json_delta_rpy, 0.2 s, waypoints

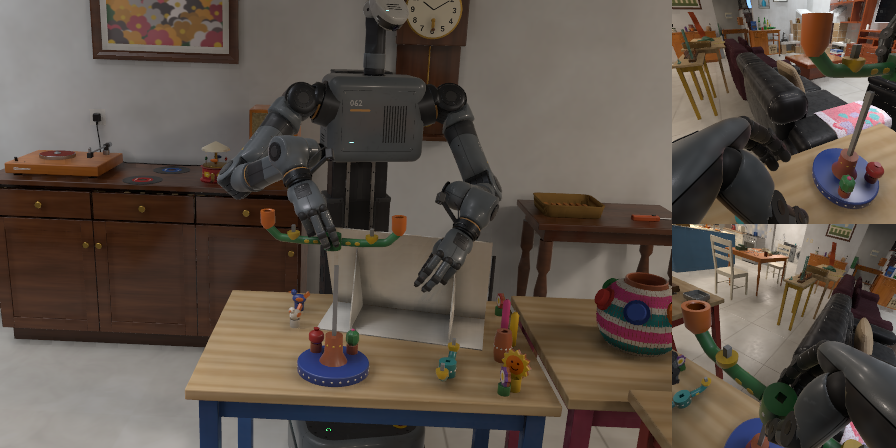R 625 -230 304, 3 39 -92, 100 -9 0, 31, tips 17 24 123, 26 74 125, 6 70 124, -14 43 56. L 633 -10 206, -19 -53 -83, -95 33 1, 55, tips 17 -11 124, 27 -82 125, 6 -83 124, -13 -40 67. Base. Camera 2054 -512 754, -94 19 -28, 19 98 3

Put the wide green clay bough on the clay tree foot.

{"right": {"position": {"x": 22.6, "y": 6.8, "z": -10.7}, "rotation": {"roll": 0.2, "pitch": -0.5, "yaw": 5.1}, "grip": 0.18, "thumb": {"thumb_x": 4.5, "thumb_y": 29.8, "thumb_z": -10.9}, "index": {"index_x": -2.0, "index_y": -18.3, "index_z": -5.0}, "middle": {"middle_x": 0.0, "middle_y": -12.1, "middle_z": -5.0}, "ring": {"ring_x": 0.2, "ring_y": -0.5, "ring_z": 0.1}}, "left": {"position": {"x": -0.9, "y": 0.1, "z": -0.2}, "rotation": {"roll": -0.3, "pitch": 0.1, "yaw": -0.8}, "thumb": {"thumb_x": 0.0, "thumb_y": 0.2, "thumb_z": 0.0}, "index": {"index_x": 0.2, "index_y": 0.2, "index_z": 0.0}, "middle": {"middle_x": 0.0, "middle_y": -0.1, "middle_z": 0.0}, "ring": {"ring_x": 0.0, "ring_y": 0.0, "ring_z": 0.1}}}
